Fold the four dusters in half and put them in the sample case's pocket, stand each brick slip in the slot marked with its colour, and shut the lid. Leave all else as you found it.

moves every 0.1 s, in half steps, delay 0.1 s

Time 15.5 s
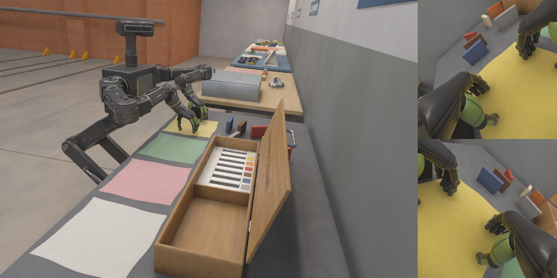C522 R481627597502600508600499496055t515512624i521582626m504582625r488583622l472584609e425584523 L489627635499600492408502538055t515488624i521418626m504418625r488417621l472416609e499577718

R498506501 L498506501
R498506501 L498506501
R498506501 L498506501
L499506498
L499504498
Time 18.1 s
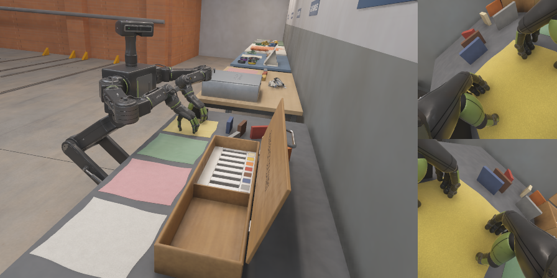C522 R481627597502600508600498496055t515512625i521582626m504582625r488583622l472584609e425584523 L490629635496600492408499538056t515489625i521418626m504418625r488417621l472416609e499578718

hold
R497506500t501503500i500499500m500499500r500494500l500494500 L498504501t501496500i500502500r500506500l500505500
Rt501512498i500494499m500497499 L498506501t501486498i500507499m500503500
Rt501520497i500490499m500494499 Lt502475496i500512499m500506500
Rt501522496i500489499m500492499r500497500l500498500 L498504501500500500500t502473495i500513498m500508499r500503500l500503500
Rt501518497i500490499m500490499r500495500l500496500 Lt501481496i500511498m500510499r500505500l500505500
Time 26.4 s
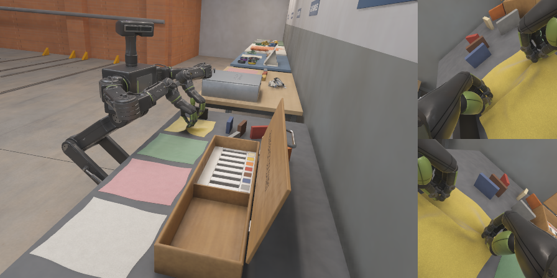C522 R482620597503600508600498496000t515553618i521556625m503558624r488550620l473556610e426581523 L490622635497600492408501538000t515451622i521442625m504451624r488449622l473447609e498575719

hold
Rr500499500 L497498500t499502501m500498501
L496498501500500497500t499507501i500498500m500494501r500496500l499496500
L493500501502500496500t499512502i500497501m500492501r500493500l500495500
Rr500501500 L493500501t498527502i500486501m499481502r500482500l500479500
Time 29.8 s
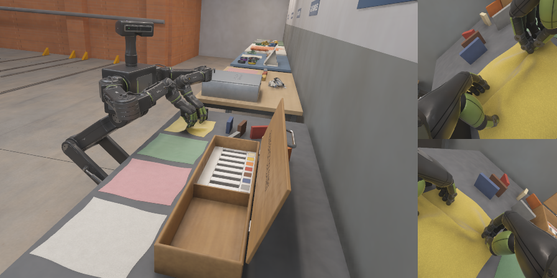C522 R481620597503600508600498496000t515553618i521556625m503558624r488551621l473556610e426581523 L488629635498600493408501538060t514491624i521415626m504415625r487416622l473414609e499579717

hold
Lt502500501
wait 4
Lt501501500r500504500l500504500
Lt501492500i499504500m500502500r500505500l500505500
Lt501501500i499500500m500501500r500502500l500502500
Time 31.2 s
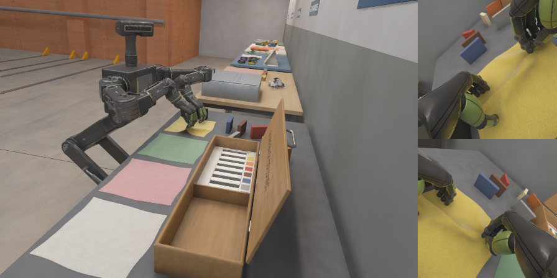C522 R482620597503600508600498496000t515553618i521556625m503558624r488550620l473556610e426581523 L488628635498600493408501538056t514489625i521419625m504418625r487420622l473418609e499579717

Lt503473495i500512498m500508499l500504500
L503504500t502475495i500510498m500508499r500505499l500505500
Lt500505501i500498501m500500501r500503499l500503500
L498504501t499517504i500492502r500498500l500498500
Lt499518504i500491502m500496502
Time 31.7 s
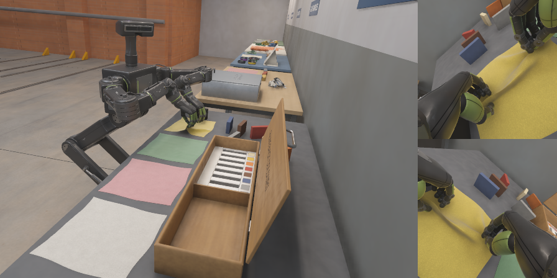C522 R482620597503600508600498496000t515553618i521556625m503558624r488550620l473556610e426581523 L489629634499600492408502538026t516469622i521431624m504427624r488427621l472425609e499579717

Lt499513502
L497506503t499514502m500495502r500499500
Lt499515502
Lt499516502
Lt499516501m500495501
Lt499517501
Lt499517501
Lt499514501i500502500m500499501r500502500l500502500
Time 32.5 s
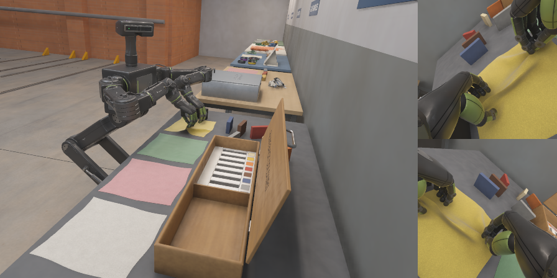C522 R482620597503600508600498496000t515553618i521556625m503558624r488550620l473556610e426581523 L489629634499600492407502538041t515479624i521424626m504423626r487423622l472422609e499579717

L493508504t499514501
Lt500501500m500501499r500506500l500506500
L493508504t500493499i500504499m500503499
Lt501487498i500506499m500505499r500504500
Lt502480495i500510498m500507499r500502500
Lt502473492i500513497m500509498r500502500l500502500
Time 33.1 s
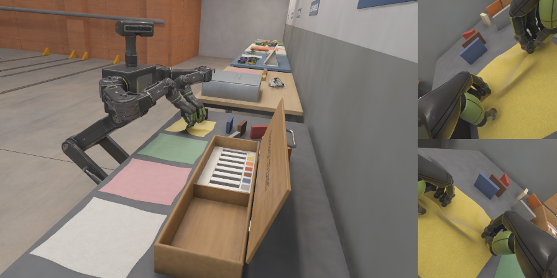C522 R481620597503600508600498496000t515553618i521556625m503558624r488550620l473556610e426581523 L488629635499600492408502538035t515477624i521429625m504424625r487429622l472428609e499579717

Lt502475491i500513496m500511497r500503500l500503500
Lt501490497i500507499m500510499r500504500l500505500
Lt500503502i500501501m500507500r500505500l500505500
L494506502t499507504i500500501r500505500l500505500
Lt499508504i500499501r500505500l500504500
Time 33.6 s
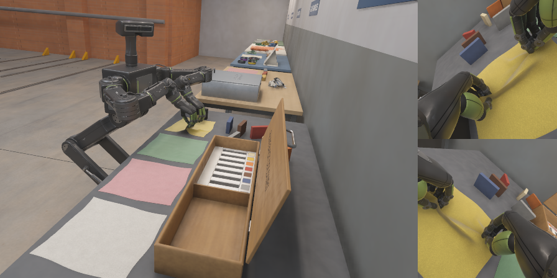C522 R482620597503600508600498496000t515553618i521556625m503558624r488550620l473556610e426581523 L489629634500600492408503538004t517455619i521440623m504432624r488435622l472433610e499579717

Lt499508504i500498501m500503501
L494508502t499507502i500498501l500502500
Li500498501r500501500
Lt500506502i500497501m500502501r500499500l500499500
Lt500509502i500496501m500500501r500495500l500495500
Lt500510502i500495501r500493500l500493500
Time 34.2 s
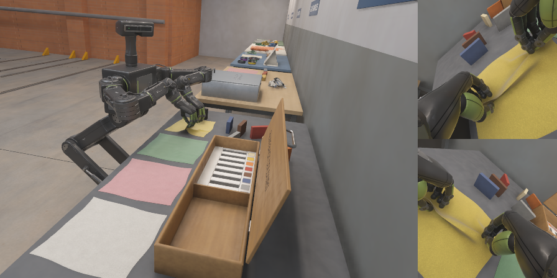C522 R482620597503600508600498496000t515553618i521556625m503558624r488550620l473556610e426581523 L489629634500600492407503538014t515464623i521437625m504433625r488438622l472436610e499579717

L493508504t499511502i500496500
Lt499512502
Lt499513502i500497500m500500501
L494508502t499514502i500499500
Lt500507502m500499501r500504500l500504500
Lt500498500i500503499m500501500r500505500l500505500
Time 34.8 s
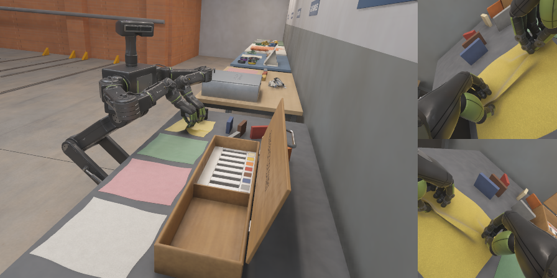C522 R482620597503600508600498496000t515553618i521556625m503558624r488550620l473556610e426581523 L489629634500600492407503538022t515469623i521432625m504432625r487432622l472430610e499579717

L493506504t501491498i500507498m500502499
Lt501486496i500509498m500504499
hold
Lt500494498r500501500
Lt500501501i500500501l500501500
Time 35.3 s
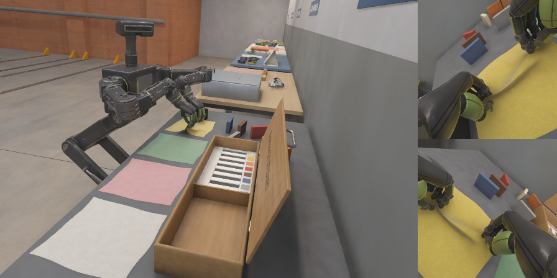C522 R482620597503600508600498496000t515553618i521556625m503558624r488550620l473556610e426581523 L489629634500600492408503538006t516457620i521440623m504432624r488437622l472435610e499579717

Lt500505502i500498501r500502500l500502500
Lt499507503i500497501m500503500
Lt499507502r500502500
Lt499505502i500498501
Lt500504501l500501500
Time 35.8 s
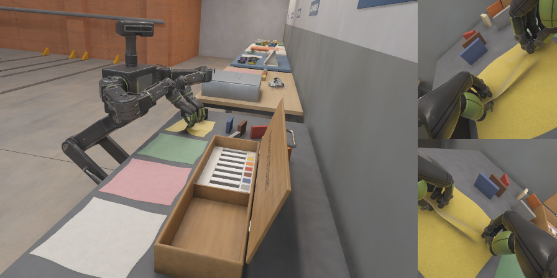C522 R482620597503600508600498496000t515553618i521556625m503558624r488550620l473556610e426581523 L489629634500600492408503538013t515463623i521438625m504432625r488439622l472437610e499579717

Lt500504501i500498500
Lt500501500i500501499m500504500
Lt501495499i500504499m500505500
Lt501489496i500507498m500507499
Lt501489496
Lt501492497i500504499
Lr500501500
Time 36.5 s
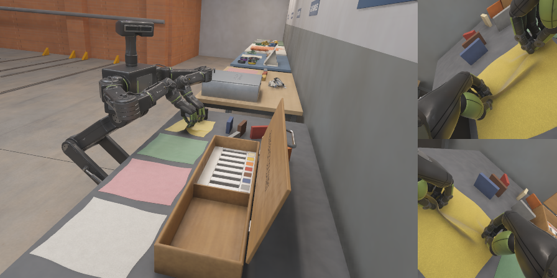C522 R482620597503600508600498496000t515553618i521556625m503558624r488550620l473556610e426581523 L489629634500600492408503538003t516455620i521441624m504434625r488440622l472438609e499579717

Ll501501500
Lm501506499
Li499504499r500501500
Ll500501500
Lm500506499
Lt501495499
hold
Lt501495498
Lt501495498i500505499m500507499r500501500l500501500
L495504504
L495502504
L495498504t501494498i500506498r500501500l500501500
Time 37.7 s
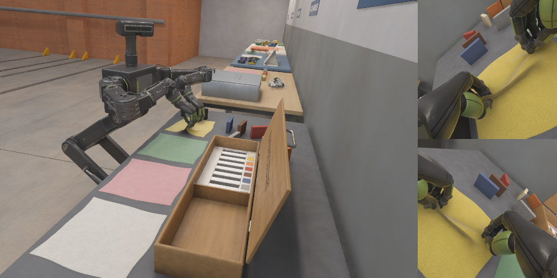C522 R482620597503600508600498496000t515553618i521556625m503558624r488550620l473556610e426581523 L489629634500600492408503538001t516455621i521442624m504438625r488442622l473440609e499579717

L497492503t501493498m500504499r500502500l500501500
L498486501m500503499l500502500
L501482502t501493497i500507498
L501480502498500501500t501493497r500501500
L500480503m500501500l500501500
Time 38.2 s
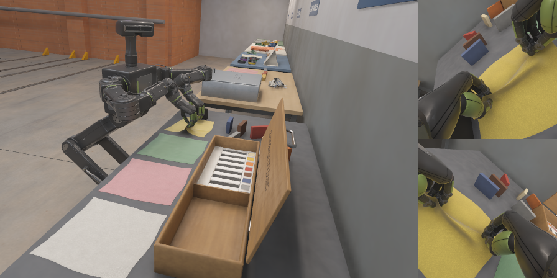C522 R482620597503600508600498496000t515553618i521556625m503558624r488550620l473556610e426581523 L489626635499600493408502538000t516455621i521441625m504442624r488444622l472442609e499578717

L498482501
L498484501t500492497m500501500r500501500
L500486500i499508498
L500490500m500501500
L498492501l500501500
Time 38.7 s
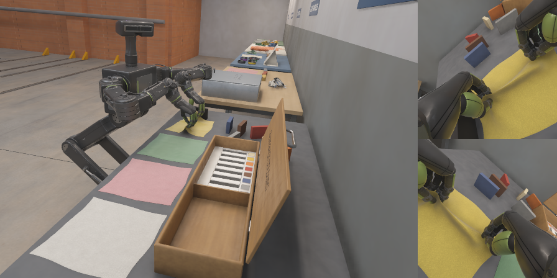C522 R482620597503600508600498496000t515553618i521556625m503558624r488550620l473556610e426581523 L489622635498600492408502538000t516455622i521442625m504443624r488445622l472443609e499576718

L498494501498502501500t501491497i499509497m500502500r500501500
hold
L498500501500500500500l500501500
Lt501490496m500502499r500501500
Ll500501500
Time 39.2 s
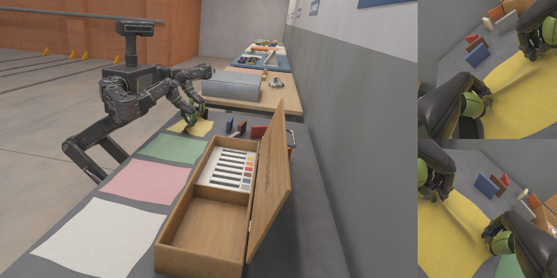C522 R482620597503600508600498496000t515553618i521556625m503558624r488550620l473556610e426581523 L489622635498600492408501539000t516455622i521441625m504444624r488446622l472444609e499576719

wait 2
R497492500 L498492501
R497486500 L498484501
R499476498 L499476498
R499468498 L499472498
R500462497 L499466496
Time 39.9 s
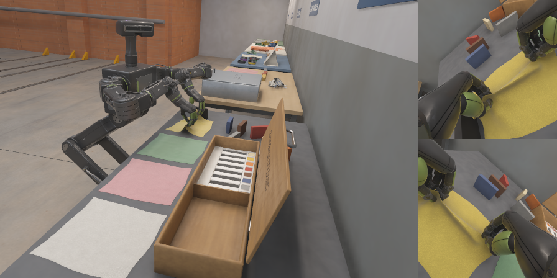C522 R482618597503600508600498496000t515553618i521556625m503558624r488550620l473556610e426580523 L489619635498600492408501539000t516455622i521441625m504444624r488447622l472445609e499574718

R499460496 L497462497
R499458496 L497460497e497470500
R497458497 L499462498
R499458498 L500462497
R499460498501500502500e496474501 L500460497
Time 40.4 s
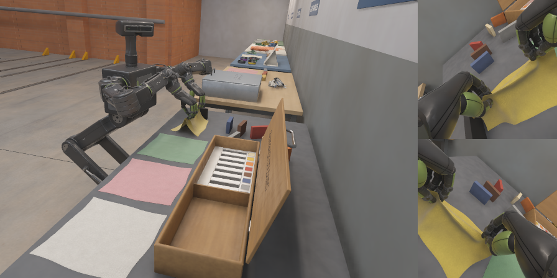C522 R482607596503600508600497496000t515553618i521556625m503558624r488550620l473556610e425575523 L489610634498600492408501538000t516455622i521441625m504444624r488447622l472445609e498568717

R500458497 L500460497
R499458496502500499500 L499460498499500498500i500510497
R497458497 L497462497
R497460497 L497462497
R500458497 L500462497r500501500
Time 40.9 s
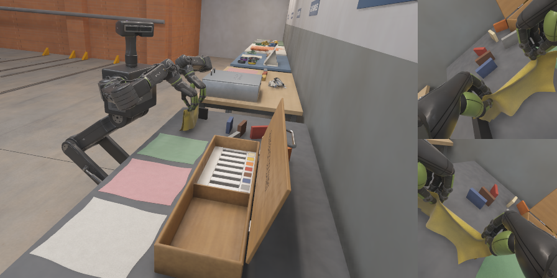C522 R482596594503600509600497496000t515553618i521556625m503558624r488550620l473556610e424568524 L490599632499600491408502538000t516455622i522442626m504445624r488447622l472445609e497562716

R499458498 L500460497l500501500
R497458497 L499460498
R497458497 L499460498
R497462497 L499464498
R499466498 L499468498
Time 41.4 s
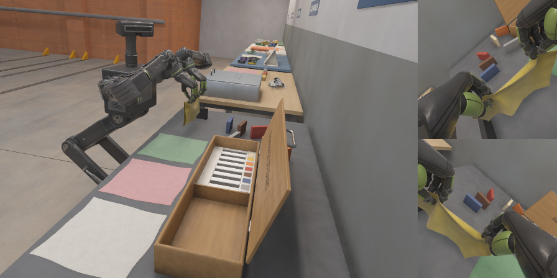C522 R482586593503600509600497496000t515553618i521556625m503558624r488550620l473556610e424564524 L490590632499600491408502538000t516455622i522442626m504445624r488448622l472446609e496558715

R499474498 L499476498
R499480498 L499482498
R499488498 L498488501
R498494501 L498494501
hold
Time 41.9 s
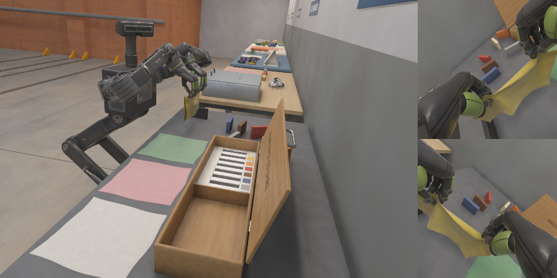C522 R482581593503600508600497496000t515553618i522556625m503558624r488550620l473556610e424562525 L490585631499600492408502538000t516455622i522442626m504445624r488448622l472446609e495555714

hold
hold
hold
hold
hold
